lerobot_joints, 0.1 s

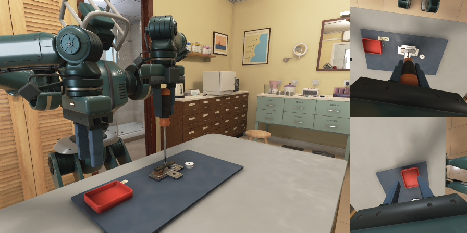R joints 107 46 -100 85 -79 93 -51, 516 -265 123, 0 0 -100, -100 -1 0, 45. L joints 117 -4 -107 57 -58 90 51, 508 -51 186, 1 0 -100, 11 99 0, 29. Torso joints 332. Base. Camera 905 -434 279, -67 72 -19, 73 68 0
{"right_j1.pos": 106.8, "right_j2.pos": 45.8, "right_j3.pos": -99.9, "right_j4.pos": 85.4, "right_j5.pos": -78.5, "right_j6.pos": 93.3, "right_j7.pos": -51.5, "right_grip.pos": 41, "left_j1.pos": 116.8, "left_j2.pos": -3.6, "left_j3.pos": -106.6, "left_j4.pos": 57.1, "left_j5.pos": -58.4, "left_j6.pos": 90.1, "left_j7.pos": 50.7, "left_grip.pos": 26, "t1.pos": 332.2, "forward.pos": 0.0, "left.pos": 0.0, "turn_left.pos": 0.0}

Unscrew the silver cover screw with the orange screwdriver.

{"right_j1.pos": 106.8, "right_j2.pos": 45.8, "right_j3.pos": -99.9, "right_j4.pos": 85.4, "right_j5.pos": -78.5, "right_j6.pos": 93.3, "right_j7.pos": -51.5, "right_grip.pos": 41, "left_j1.pos": 115.7, "left_j2.pos": -2.9, "left_j3.pos": -104.7, "left_j4.pos": 57.3, "left_j5.pos": -60.4, "left_j6.pos": 90.7, "left_j7.pos": 22.0, "left_grip.pos": 0, "t1.pos": 331.8, "forward.pos": 0.0, "left.pos": 0.0, "turn_left.pos": 0.0}
